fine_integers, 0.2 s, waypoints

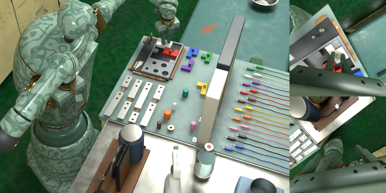R 296 -299 267, 0 0 -100, -37 -93 0, 110. L 422 405 44, 0 0 -100, 70 71 0, 19. Base. Camera 830 -1051 1359, -22 62 -75, 93 35 2
29567,-29881,26682,-30839,5979,75,11000,42188,40546,4360,11872,29037,-17,1896,0,0,0

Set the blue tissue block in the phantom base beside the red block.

29575,-29908,26675,-30837,5978,75,11000,42193,40533,5733,11866,29018,-14,1896,0,2,1
